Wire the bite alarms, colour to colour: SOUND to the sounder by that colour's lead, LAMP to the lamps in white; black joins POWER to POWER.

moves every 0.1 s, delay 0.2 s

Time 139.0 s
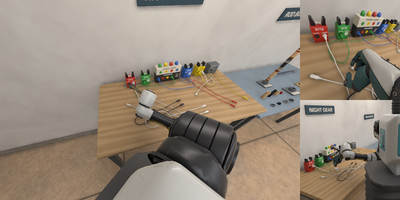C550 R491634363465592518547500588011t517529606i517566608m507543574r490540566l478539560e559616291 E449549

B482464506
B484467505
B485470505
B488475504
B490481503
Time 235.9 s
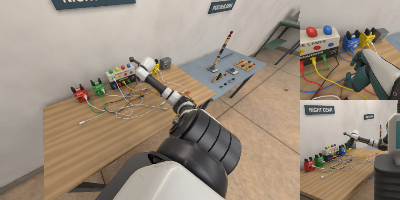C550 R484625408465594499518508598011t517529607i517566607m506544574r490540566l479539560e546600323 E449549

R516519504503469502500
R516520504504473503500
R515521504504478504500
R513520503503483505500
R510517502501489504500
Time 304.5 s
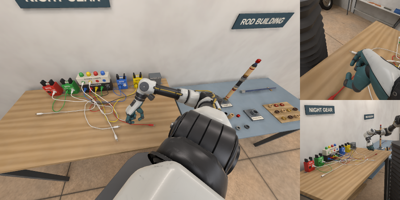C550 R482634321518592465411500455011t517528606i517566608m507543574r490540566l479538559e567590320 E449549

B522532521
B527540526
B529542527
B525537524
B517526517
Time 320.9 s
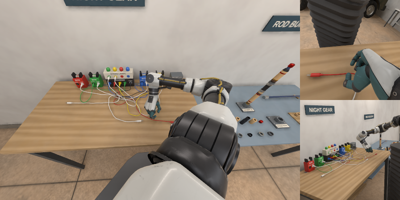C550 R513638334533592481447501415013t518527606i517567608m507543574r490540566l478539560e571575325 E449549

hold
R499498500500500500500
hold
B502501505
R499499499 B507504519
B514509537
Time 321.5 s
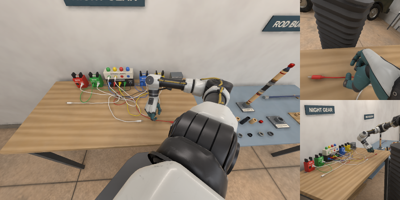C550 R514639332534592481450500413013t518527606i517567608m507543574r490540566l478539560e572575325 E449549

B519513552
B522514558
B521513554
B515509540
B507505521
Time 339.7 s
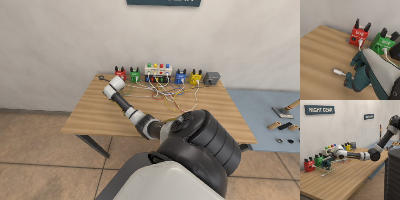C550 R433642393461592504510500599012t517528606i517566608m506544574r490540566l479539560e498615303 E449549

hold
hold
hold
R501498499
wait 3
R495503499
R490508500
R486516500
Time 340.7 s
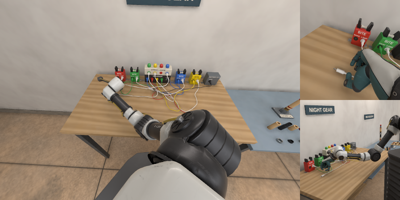C550 R432643393461592504510499600012t517528606i517566608m506544574r490540566l479539560e497615303 E449549

R486521499
R489520499
R494515499500500500500
R498507499
R500502498
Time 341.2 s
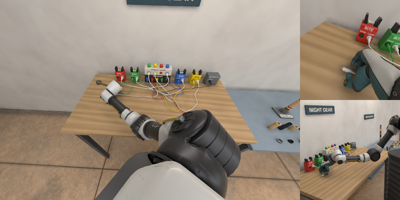C550 R427651393461592504510500600012t517528606i517566608m506544574r490540566l479539560e493613302 E449549

hold
Rt500505500i500495500
hold
Ri500495500
Ri501495500
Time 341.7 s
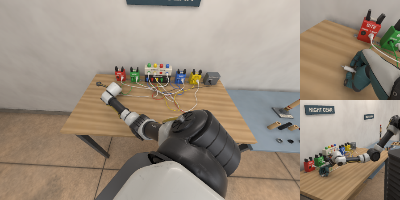C550 R426654393461592504510500600008t517531606i518564608m506544574r490540566l479539560e492613302 E449549

Rt500501500i501495500
Rt500502500i501495500
Rt500501500i500499500
Rt500503498i500496497m500500499r500500499l500500499
Rt501507496i501493495m500500497r500500497l501500497
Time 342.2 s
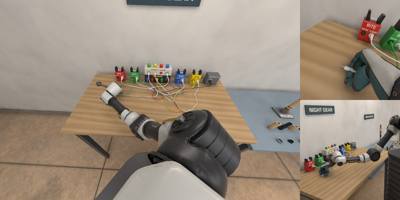C550 R426654393461592504510500600002t517534606i519558608m506544574r490540566l479539560e492613302 E449549

Rt501508495i502491495
Rt501504498i501496498m500500497r500500497l501501497
Rt500502499i500497499m500500497r500500497l501500497
Rm500500497r500500497l500500498
Rm500500497r500500497l500500498
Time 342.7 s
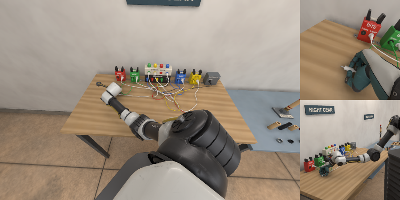C550 R426654393461592504510500600001t518535605i519557607m506544570r490540562l479539556e492613302 E449549

Rm500500497r500501497l500500498
hold
R503494499m500500497r500501498l500501498
R510487500500501500500
R523477503500506500500t500505498i501494498m500501498r499501499
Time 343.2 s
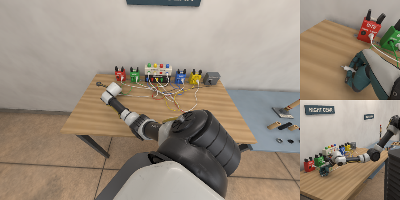C550 R426654393461592504510500600001t518535606i519557607m506544566r491541558l479539553e492613302 E449549

R538470505499512500500
R551468507498518500500m500501499r499501499l500501499
R558470507497523500500t501506498i501494497r500502499
R562473507496528501500t501507497i501493496
R564476507496532502500t502509496i502492495l500501500
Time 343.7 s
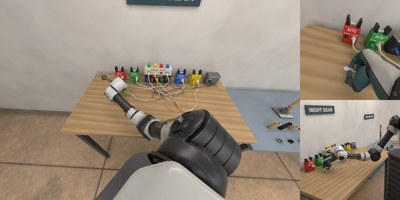C550 R442643396462592509526501596001t517535606i518556608m506545563r490542556l478541551e500616303 E449549

R565479507496535502500t501510495i502491495
R564481507497535502500t501511494i502490494
R564482506498536502500
R564483507499536503500i502489494
R563481509501536503500
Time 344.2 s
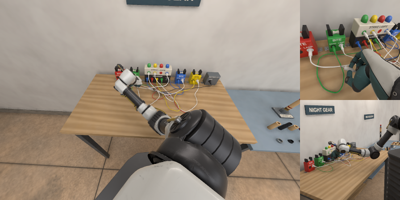C550 R471633400467592523571508570001t517535606i519556608m506545563r490543556l478542551e514615309 E449549

R562480512502534503500
R562480516504532502500
R561483519504528501500t502509495i500491495
R558492519501524500500t502506497i499494497m500500499
R552503516497519499500t502504498i499496498
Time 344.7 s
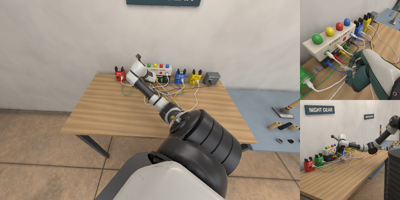C550 R502625407480589541597511522000t517535606i521556608m506545563r490543556l478542551e528609318 E449549

R542509512495514500500
R530508510495509500500
R517504507496505501500t500506497i500494497
R507501503t500505497i500495497
hold
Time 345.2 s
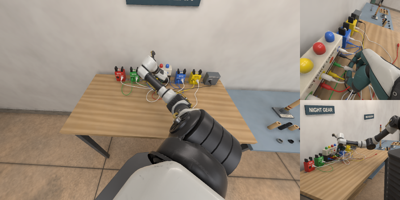C550 R523627414491591540599512496002t518534606i519556608m506545562r490543556l478542551e537601325 E449549

Rt501505498
hold
hold
hold
hold
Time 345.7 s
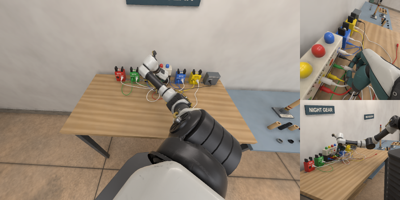C550 R524628415491591539599512495002t518534606i519556608m506545562r490543556l478542551e537600326 E449549

hold
R499498498
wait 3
R501498505499499500500
R502498511498498500500
R502498515
R501498515499499500500
R500498512
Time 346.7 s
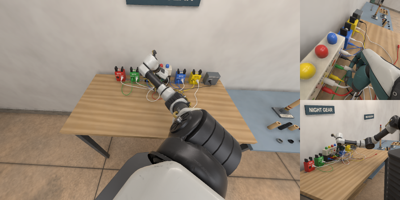C550 R524628417490592538599512496002t518534606i519556608m506545562r490543556l478542551e535599327 E449549

R500497508
R500498505
R501498504
R501498503
hold
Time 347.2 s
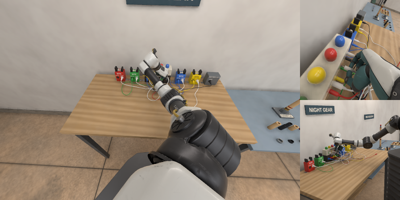C550 R524628422490592537599512497002t518534606i519556608m506545562r490543556l478542551e529596330 E449549

Rt500506497i501494497m500500501
Rt501507496i502493496
Rt501509496i502492496
R499497500500501500500t502514492i502487492r500500501
R499497501501502500500t503521487i503480486l501499501
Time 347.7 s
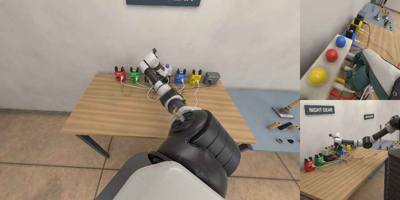C550 R524628423490592537599512497001t517535606i519556608m506545563r490543556l478542551e528596330 E449549

R498497503501504500500t503522485i503479484
R498498505500505500500t504523486i503478484r500500499
R498498507499506500500t505523485l500501499
R498498508499506500500i505478484
R498497508500505500500
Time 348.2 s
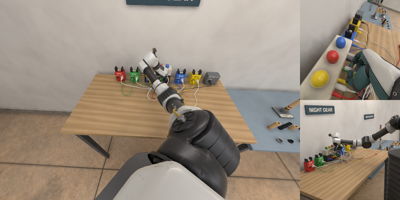C550 R524628425492592537599512491000t516536606i519556608m506545563r490543556l478541552e525594331 E449549

R499497509
R500497509
hold
hold
hold
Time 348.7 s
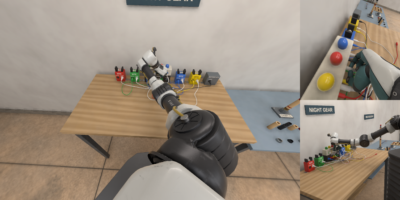C550 R524628427494593537598512486000t515536605i518557608m506545563r490543556l478542551e518590335 E449549

hold
R500497502500500500500t503512494i503487493
R500498499t500499500i500499500
R500498498t500498500i500502500
R499497498t500496500i499504500
R499492495t501492501i499509499m500499503r500499502l500499501
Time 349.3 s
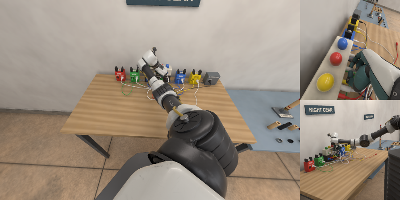C550 R524628427494593537598512486001t514535606i518557608m506545563r490543556l478542551e518590334 E449549

R497486490501498500500t502492502i499509499m500499507r500497503l501497503
R492482479502493500500t502497501i499505500m500498507r500498506l500499504
R486482471502487499500i500500501m500500506r500499504l501498504
R481481468501478499500t501501499i500498500m500500504l501499505
R477480472501470499500m500500503r500500502
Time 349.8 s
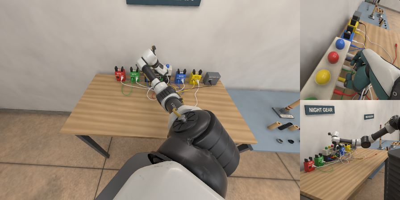C550 R522623422492592538599512491013t516527607i517567608m506543570r490540561l478540554e523593331 E449549

R472482475500464499500r500500502l500500503
R469486476500462499500i500501500m500500501r500500502
R468490476499462498500r500500502
R467493475499462498500r500500502
R466494474499464498500
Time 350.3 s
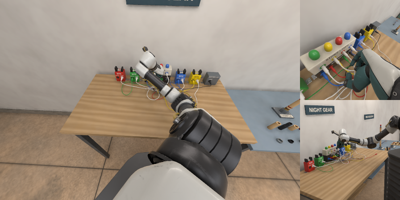C550 R509616410476592531591509541012t517528606i517566608m506543574r490540564l479539559e542599325 E449549

R467496474499467499500i500499500
R472496478500475500500
R479497483500484501500
R487498490500492501500
hold
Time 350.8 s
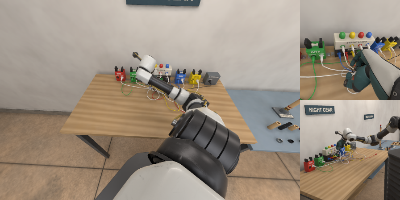C550 R494614398467593515558508581012t517528606i517566608m506543574r490540565l479539559e555596323 E449549

hold
hold
R500498499
hold
B499499499
B497496497
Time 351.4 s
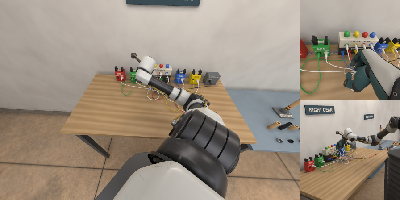C550 R492615396465593514555508583012t517528606i517566608m506543574r490540566l479539559e556596322 E449549

B494491494
B490485491
B486480488
B482476485
B479473482
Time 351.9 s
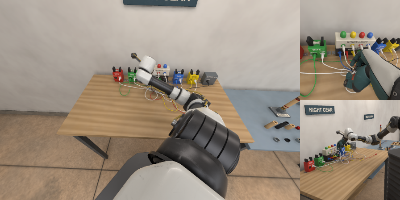C550 R493614397466593514555508583012t517528606i517566608m506543574r490540566l479539559e558595323 E449549

B478470480
B477468478
B475465477
B474465477
R500498499 B474465477
